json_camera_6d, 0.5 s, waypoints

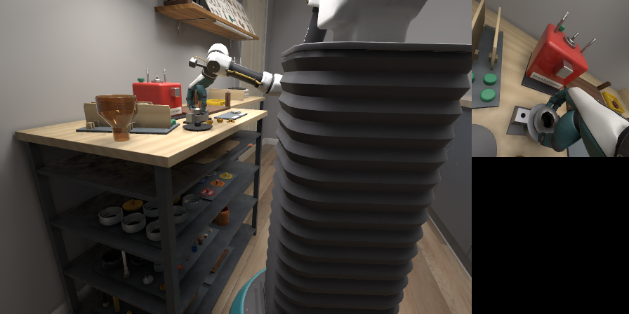R -157 -202 986, -2 95 32, -75 -23 62, 51, tips 15 13 124, 24 79 125, 6 80 125, -10 42 56, -22 42 51. Base. Camera 1025, 2 -95 -32
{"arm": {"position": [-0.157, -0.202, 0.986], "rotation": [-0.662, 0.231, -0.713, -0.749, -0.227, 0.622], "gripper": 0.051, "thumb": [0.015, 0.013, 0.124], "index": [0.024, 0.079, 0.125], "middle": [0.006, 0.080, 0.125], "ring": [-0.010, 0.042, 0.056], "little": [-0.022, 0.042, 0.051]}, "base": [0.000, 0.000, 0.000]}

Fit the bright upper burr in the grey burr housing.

{"arm": {"position": [-0.158, -0.194, 0.990], "rotation": [-0.662, 0.230, -0.713, -0.749, -0.227, 0.622], "gripper": 0.036, "thumb": [0.018, 0.054, 0.112], "index": [0.022, 0.057, 0.121], "middle": [0.005, 0.059, 0.119], "ring": [-0.011, 0.042, 0.057], "little": [-0.021, 0.042, 0.051]}, "base": [0.000, 0.000, 0.000]}
